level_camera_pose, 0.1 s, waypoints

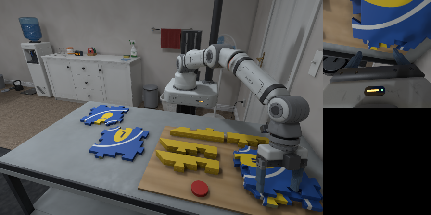R 329 421 342, 1 96 -28, 100 1 6, 91. Base. Camera 502, 0 45 89, 100 0 0
R582605335501596472600501506091 B500500500

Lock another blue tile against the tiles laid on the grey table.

R585607337
